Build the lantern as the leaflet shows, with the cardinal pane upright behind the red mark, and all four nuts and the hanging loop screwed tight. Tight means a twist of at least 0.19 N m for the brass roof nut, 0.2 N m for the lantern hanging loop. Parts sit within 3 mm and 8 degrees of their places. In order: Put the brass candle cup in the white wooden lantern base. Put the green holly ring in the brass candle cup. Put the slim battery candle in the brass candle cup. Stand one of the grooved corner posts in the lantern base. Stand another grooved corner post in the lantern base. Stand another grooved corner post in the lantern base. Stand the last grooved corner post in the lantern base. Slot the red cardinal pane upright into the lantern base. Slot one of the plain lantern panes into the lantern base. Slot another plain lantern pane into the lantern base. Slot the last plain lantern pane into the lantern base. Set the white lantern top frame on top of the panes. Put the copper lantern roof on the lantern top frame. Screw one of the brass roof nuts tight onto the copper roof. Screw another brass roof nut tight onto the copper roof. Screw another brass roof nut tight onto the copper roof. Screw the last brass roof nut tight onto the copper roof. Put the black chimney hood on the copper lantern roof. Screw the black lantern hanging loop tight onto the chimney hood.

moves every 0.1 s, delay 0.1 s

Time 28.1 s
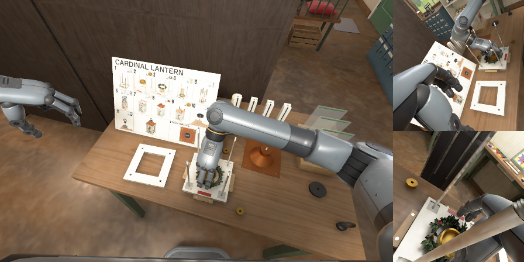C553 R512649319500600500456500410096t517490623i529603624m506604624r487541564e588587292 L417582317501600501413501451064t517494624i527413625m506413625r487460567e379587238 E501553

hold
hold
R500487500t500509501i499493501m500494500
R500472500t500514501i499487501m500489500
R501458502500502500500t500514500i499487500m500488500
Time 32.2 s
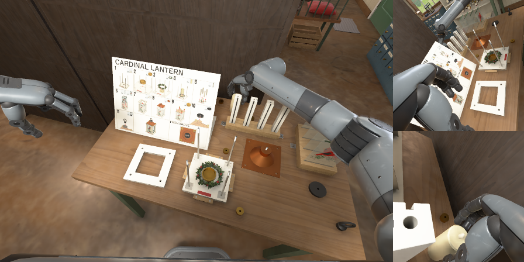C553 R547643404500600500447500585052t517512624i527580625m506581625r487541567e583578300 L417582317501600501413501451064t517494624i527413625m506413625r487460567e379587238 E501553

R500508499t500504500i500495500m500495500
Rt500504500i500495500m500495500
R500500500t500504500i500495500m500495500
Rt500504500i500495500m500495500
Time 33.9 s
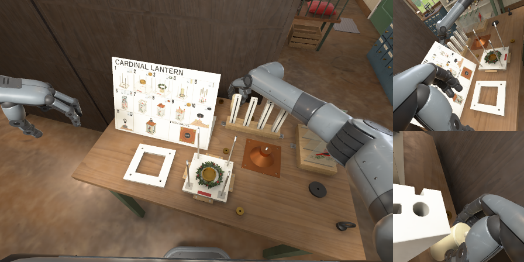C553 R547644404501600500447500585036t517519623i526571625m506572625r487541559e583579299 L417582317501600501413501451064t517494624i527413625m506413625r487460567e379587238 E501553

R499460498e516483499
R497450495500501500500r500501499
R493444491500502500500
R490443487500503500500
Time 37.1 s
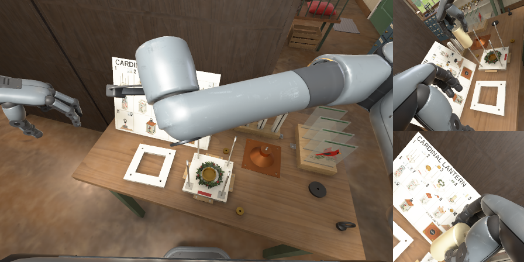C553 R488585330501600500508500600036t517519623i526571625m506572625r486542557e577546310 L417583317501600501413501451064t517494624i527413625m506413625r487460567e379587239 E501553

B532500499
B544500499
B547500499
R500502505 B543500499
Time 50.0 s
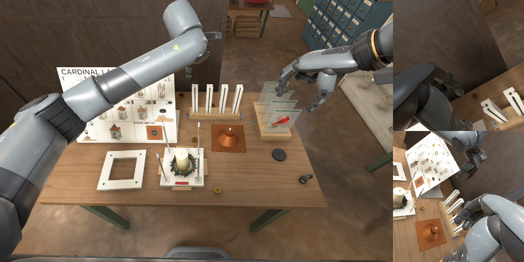C553 R564575327500600502430499571056t517510623i527583625m506583625r487540567e619521230 L494600394500600499516499401028t517484624i526423625m506456575r487460567e431572310 E501553

R545513469499483499500 L508537509
R540513472498485500500 L502527502
R530514478498489500500 L500515499
R518513486498493499500
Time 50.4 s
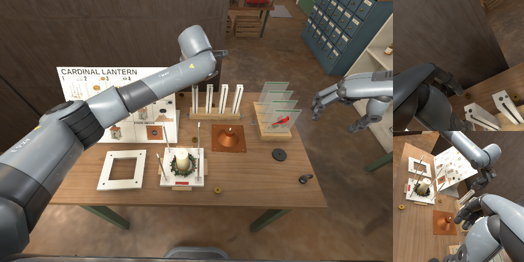C553 R581580315499600502417498555056t517510623i527583625m506583625r487540567e617521217 L496611396500600500520500402028t517484624i526423625m506456575r487460567e435576309 E501553

R509509493 L501500500
hold
R500501499499499500500
L500500500
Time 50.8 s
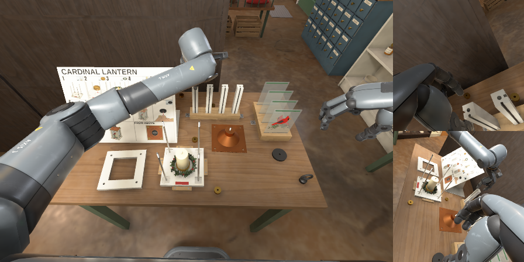C553 R584583313500600501415500552056t517510623i527583625m506583625r487540567e616521217 L497611396500600501520500402028t517484624i526423625m506456575r487460567e435576309 E501553

hold
R500500500 L500501500t500496500i500503500
L500506500t500494500i499505500
L500512500
L500515500t500495500i499505500e500503499
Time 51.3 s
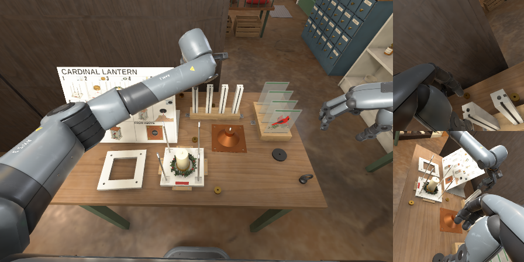C553 R584583313500600501415500552056t517510623i527583625m506583625r487540567e617521217 L497613396500600500520500402023t517481624i526426625m506456575r487460567e436577309 E501553

L500516500t500496500i499505500e500503499
L500514500t500496500
L500511499t500496500i499505500
L500506500t500496500i499505500
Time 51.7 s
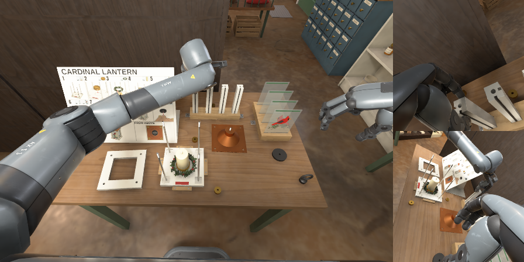C553 R584583313500600501415500552056t517510623i527583625m506583625r487540567e617521217 L497620396500600500520500402015t517476624i525432625m506456575r487460567e436578308 E501553

Lt500495500i499505500
Li499505500
Lt500500499i500501500
Lt501493498i499508497m500500499r500500499
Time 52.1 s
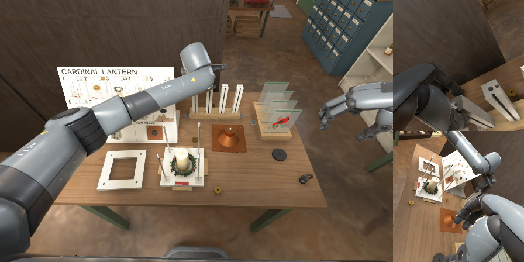C553 R584583313500600501415500552056t517510623i527583625m506583625r487540567e617521217 L497621397500600501520501402011t516473624i525436625m506456575r487460567e436578308 E501553

Lt502485496i499514495m500500497r500500497
Lt502480494i498518493
Lm500500497r500500497
Lt503481494i498518493m500500497r500500497
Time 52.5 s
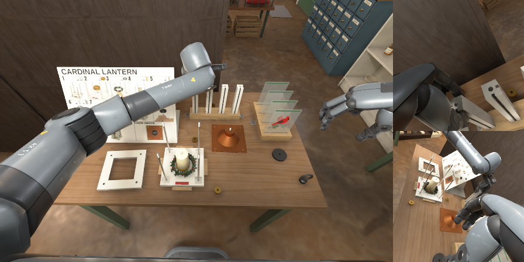C553 R584583313500600501415500552056t517510623i527583625m506583625r487540567e617521217 L497621397500600501520500402007t515471623i525438624m506456572r487460564e436578308 E501553

Lm500500497r500500497
Lt505482495m500500497r500500497
Lm500500497r500500497
hold
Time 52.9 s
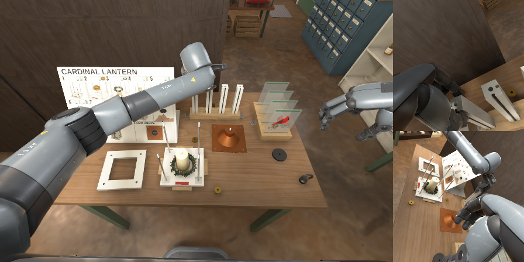C553 R584583313500600501415500552056t517510623i527583625m506583625r487540567e617521217 L497621397500600501520501402007t515471623i525438624m506456568r487460560e436578308 E501553

Lm500500497r500499497
L500497500
L500492500
L500486500m500499498r500499499
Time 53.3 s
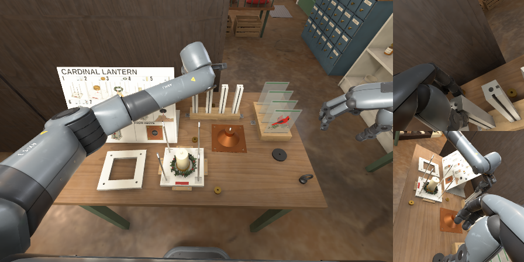C553 R584583313500600501415500552056t517510623i527583625m506583625r487540567e617521217 L497619397500600501520501402007t515471623i525438624m506456565r487459557e436578308 E501553

L499480500
L499474496
L501468489500499500500
L502463480e490490502
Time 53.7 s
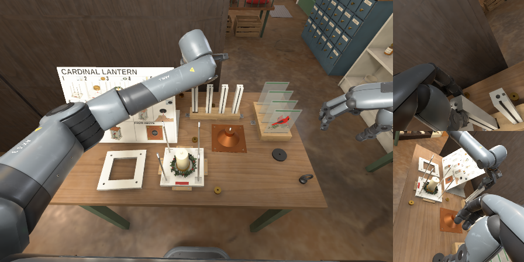C553 R584583313500600501415500552056t517510623i527583625m506583625r487540567e617521217 L497608394500600501521501402008t515471623i525438624m506455564r487458557e434575309 E501553

L502457471
L502454466499499500500
L503454464
L504455461
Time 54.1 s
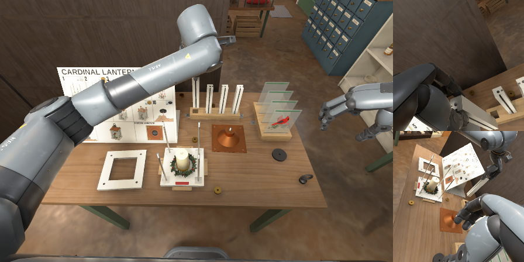C553 R584583313500600501415500552056t517510623i527583625m506583625r487540567e617521217 L498587379501600501522501402008t515471623i525438624m506455564r487458557e430572310 E501553

L503457459499499501500e496488503
L504461456499498501500e492476505
L504465452e485463505
L504471450e483459503
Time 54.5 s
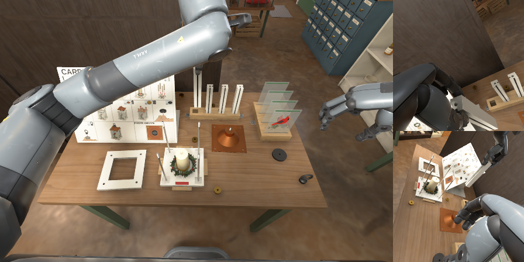C553 R584583313500600501415500552056t517510623i527583625m506583625r487540567e617521217 L500573362500600501523501403008t515471623i525438624m506455564r487458557e425562311 E501553

L503478452499499501500e486460501
L503487461e491466500
L502495473499499500500t506482495r500499500e493476499
Re499498500 L501501484e495483498
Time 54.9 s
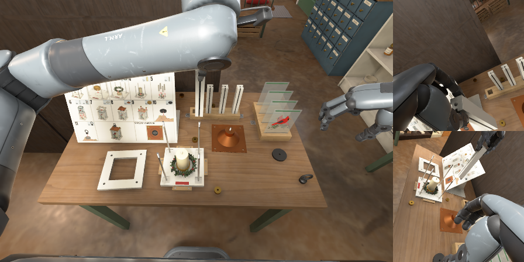C553 R584583313500600501415500552056t517510623i527583625m506583625r487540567e617521218 L501567345500600502524502403008t516471623i525438624m506455564r486458557e420549311 E501553

L501504494e495489499
Re501504499 L500504499e498492499
L500504500e497491498
Re500503500 L500503500e498495499
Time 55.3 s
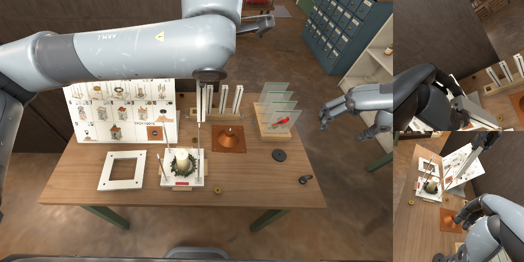C553 R584582313500600501415500552056t517510623i527583625m506583625r487540567e617522217 L501568343500600501525501403008t517471623i525438624m506455564r486457557e419543310 E501553

L500500500e501499500
Re500497500 Le500499500
hold
hold
